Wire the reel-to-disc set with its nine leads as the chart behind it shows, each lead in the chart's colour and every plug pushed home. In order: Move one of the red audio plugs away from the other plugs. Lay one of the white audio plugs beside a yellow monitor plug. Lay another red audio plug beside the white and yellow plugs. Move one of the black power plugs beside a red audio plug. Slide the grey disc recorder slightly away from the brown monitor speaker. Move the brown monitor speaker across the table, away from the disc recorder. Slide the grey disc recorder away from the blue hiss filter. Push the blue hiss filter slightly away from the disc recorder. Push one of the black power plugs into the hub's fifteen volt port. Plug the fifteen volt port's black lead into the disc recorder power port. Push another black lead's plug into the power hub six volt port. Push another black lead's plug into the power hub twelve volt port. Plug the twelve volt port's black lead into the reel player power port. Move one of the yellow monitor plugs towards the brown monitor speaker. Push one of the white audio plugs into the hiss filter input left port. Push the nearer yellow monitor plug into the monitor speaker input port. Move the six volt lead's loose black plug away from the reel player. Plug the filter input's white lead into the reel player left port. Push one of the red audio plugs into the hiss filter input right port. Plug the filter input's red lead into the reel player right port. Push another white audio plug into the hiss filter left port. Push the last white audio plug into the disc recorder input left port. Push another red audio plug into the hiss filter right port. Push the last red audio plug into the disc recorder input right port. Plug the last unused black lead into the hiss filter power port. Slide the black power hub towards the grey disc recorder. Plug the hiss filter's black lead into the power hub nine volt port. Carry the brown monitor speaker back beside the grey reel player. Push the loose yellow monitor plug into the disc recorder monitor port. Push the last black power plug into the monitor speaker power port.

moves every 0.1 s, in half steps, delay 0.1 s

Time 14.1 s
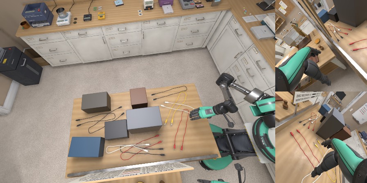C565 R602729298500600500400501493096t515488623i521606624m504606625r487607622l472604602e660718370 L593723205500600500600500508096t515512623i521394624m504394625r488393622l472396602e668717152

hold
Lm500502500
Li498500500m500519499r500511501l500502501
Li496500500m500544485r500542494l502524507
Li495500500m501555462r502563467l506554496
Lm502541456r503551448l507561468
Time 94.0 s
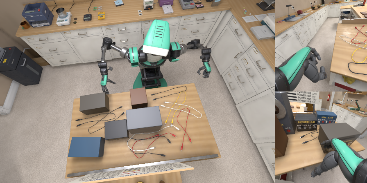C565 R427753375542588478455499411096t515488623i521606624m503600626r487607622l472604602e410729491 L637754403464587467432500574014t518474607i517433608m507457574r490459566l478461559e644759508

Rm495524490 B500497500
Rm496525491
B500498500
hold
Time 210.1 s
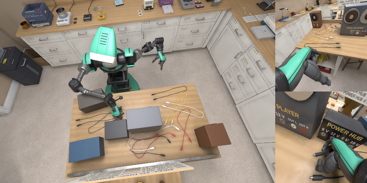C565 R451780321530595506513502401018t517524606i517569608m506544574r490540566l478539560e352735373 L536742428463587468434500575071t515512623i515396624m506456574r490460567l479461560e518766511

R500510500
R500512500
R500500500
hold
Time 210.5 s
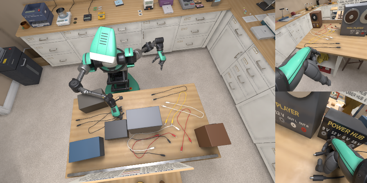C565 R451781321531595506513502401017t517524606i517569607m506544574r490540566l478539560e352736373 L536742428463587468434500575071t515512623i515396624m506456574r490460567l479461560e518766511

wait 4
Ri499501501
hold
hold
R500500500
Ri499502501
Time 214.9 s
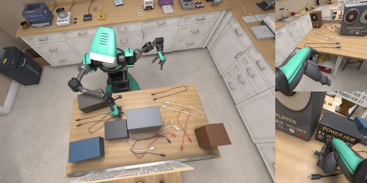C565 R449772321532594507506505400000t519536606i519556608m507545563r490541557l478541551e352733374 L536742428463587468434500575071t515512623i515396624m506456574r490460567l479461560e518766511

R474464500515532495500e498478505
R473472499511534495500e498476505
R476482495507536497500
R478490494504536498500
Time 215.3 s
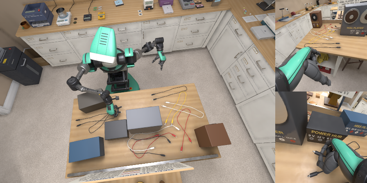C565 R443766321537593507482515403000t519536606i519556608m507545563r490543556l478542551e351728375 L536742428463587468434500575071t515512623i515396624m506456574r490460567l479461560e518766511

R481492495504536498500
R481494495502538499500
R481494495502538499500
R481496495502538499500
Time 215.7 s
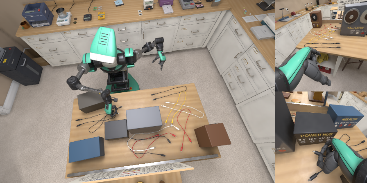C565 R439764319539592498457517411000t519536606i519556608m507545563r490543556l478542551e352726375 L536742428463587468434500575071t515512623i515396624m506456574r490460567l479461560e518766511

R479496496502538499500
R479496496502536499500e512490501
R481496495503536497500e512484503
R481496495503538497500e514488503
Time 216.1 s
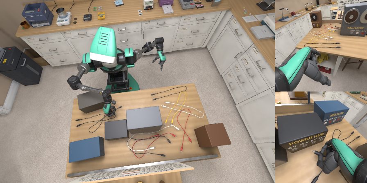C565 R434763318539591488433519429000t519536606i519556608m507545563r490543556l478542551e355724375 L536742427463587468434500575071t515512623i515396624m506456574r490460567l479461560e518766511

R482500493503538497500
R482504493503536497500
R482508493502536495500
R482510495501538493500
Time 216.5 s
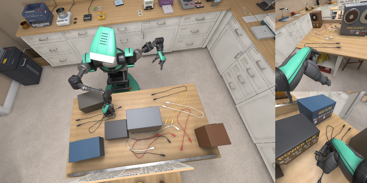C565 R431763316537591480418522447000t519536606i519556608m507545563r490543556l478542551e357724375 L536742427463587468434500575071t515512623i515396624m506456574r490460567l479461560e518766511

R481510495501538493500
R481510495500536496500
R482510495500536496500
R484516494499534494500
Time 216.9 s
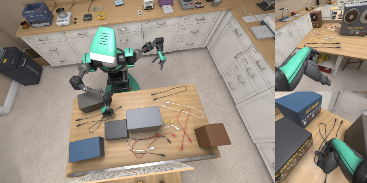C565 R427766315535589470408526471000t519536606i519556608m507545563r490543556l478542551e359725375 L536742428463587468434500575071t515512623i515396624m506456574r490460567l479461560e518766511

R487524495499528494500e505506498
R489528496501520497500
R496526500
R498520501500502500500
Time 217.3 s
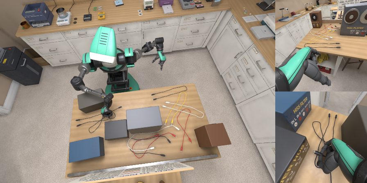C565 R424770313531588465405529488000t519536606i519556608m507545563r490543556l478542551e360727374 L536742428463587468434500575071t515512623i515396624m506456574r490460567l479461560e518765511

R500510500
R500502500
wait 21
Rt501522485i505478482
hold
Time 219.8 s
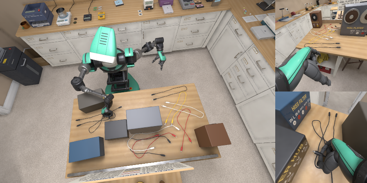C565 R424773313532588464405529488000t519536606i519556608m507545563r490543556l478542551e360728374 L536742428463587468434500575071t515512623i515396624m506456574r490460567l479461560e518765511

hold
hold
hold
hold
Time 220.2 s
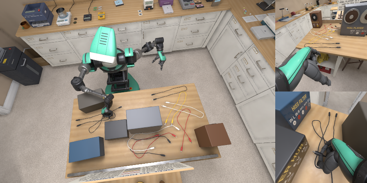C565 R424773313532588464405529488000t518536606i519556608m507545563r490543556l478542551e360728374 L536742428463587468434500575071t515512623i515396624m506456574r490460567l479461560e518765511

hold
hold
hold
hold
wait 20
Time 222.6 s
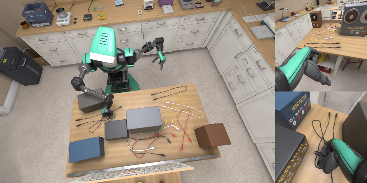C565 R424773313532588464405529488000t518536606i519556608m507545563r490543556l478542551e360728374 L536742428463587468434500575071t515512623i515396624m506456574r490460567l479461560e518765511

hold
hold
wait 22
Rt501521486
hold
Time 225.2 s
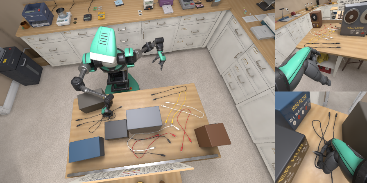C565 R424773313532588464405529488000t518536606i519556608m507545563r490543556l478542551e360728374 L536742428463587468434500575071t515512623i515396624m506456574r490460567l479461560e518765511

hold
hold
hold
hold
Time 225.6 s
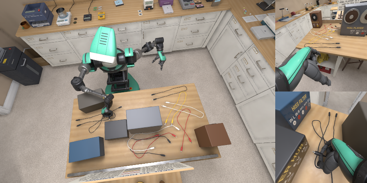C565 R424773313532588464405529488000t517536606i519556608m507545563r490543556l478542551e360728374 L536742428463587468434500575071t515512623i515396624m506456574r490460567l479461560e518765511

hold
hold
hold
hold
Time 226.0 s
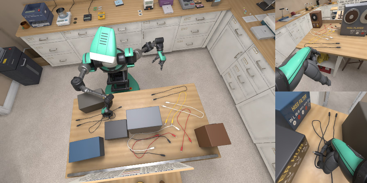C565 R424773313532588464405529488000t517536606i519556608m507545563r490543556l478542551e360728374 L536742428463587468434500575071t515512623i515396624m506456574r490460567l479461560e518765511

hold
hold
hold
hold
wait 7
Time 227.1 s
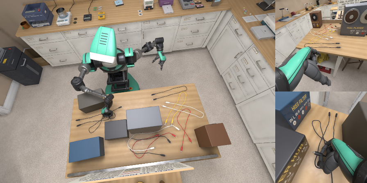C565 R424773313532588464405529488000t517536606i519556608m507545563r490543556l478542551e360728374 L536742428463587468434500575071t515512623i515396624m506456574r490460567l479461560e518765511

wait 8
Ri505477481
hold
hold
hold
hold
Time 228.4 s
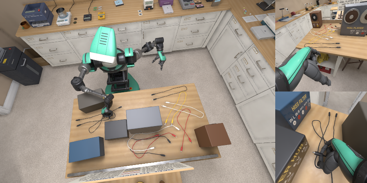C565 R424773313532588464405529488000t517536606i519556608m507545563r490543556l478542551e360728374 L536742428463587468434500575071t515512623i515396624m506456574r490460567l479461560e518765511

hold
hold
hold
hold
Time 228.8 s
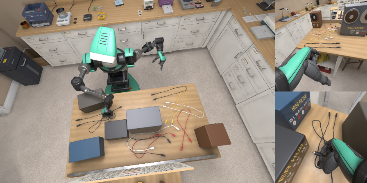C565 R424773313532588464405529488000t517536606i519556607m507545563r490543556l478542551e360728374 L536742428463587468434500575071t515512623i515396624m506456574r490460567l479461560e518765511

hold
hold
hold
hold
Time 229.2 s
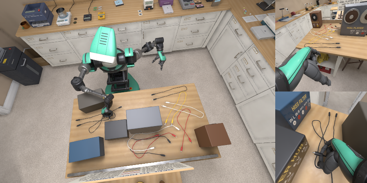C565 R424773313532588464405529488000t517535606i519556607m507545563r490543556l478542551e360728374 L536742428463587468434500575071t515512623i515396624m506456574r490460567l479461560e518765511

hold
hold
hold
hold
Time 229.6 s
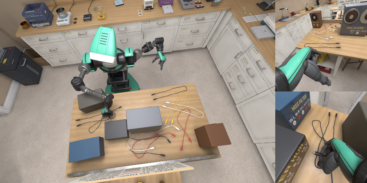C565 R424773313532588464405529488000t516535606i519556607m507545563r490543556l478542551e360728374 L536742428463587468434500575071t515512623i515396624m506456574r490460567l479461560e518765511

hold
hold
hold
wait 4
Rt504522486i505478482
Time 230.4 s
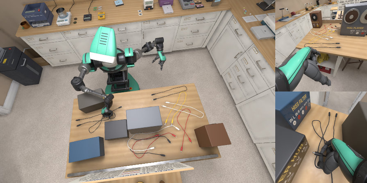C565 R424773313532588464405529488000t516535606i519556607m507545563r490543556l478542551e360728374 L536742428463587468434500575071t515512623i515396624m506456574r490460567l479461560e518765511

hold
hold
hold
hold
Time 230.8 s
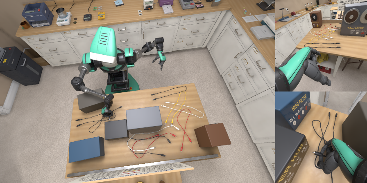C565 R424773313532588464405529488000t517535606i519556607m507545563r490543556l478542551e360728374 L536742428463587468434500575071t515512623i515396624m506456574r490460567l479461560e518765511

hold
hold
hold
hold
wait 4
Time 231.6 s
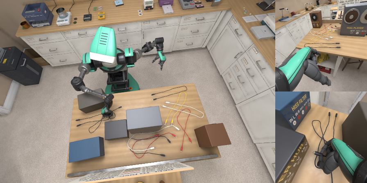C565 R424773313532588464405529488000t517535606i519556607m507545563r490543556l478542551e360728374 L536742428463587468434500575071t515512623i515396624m506456574r490460567l479461560e518765511

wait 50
Rt504522486
hold
hold
hold
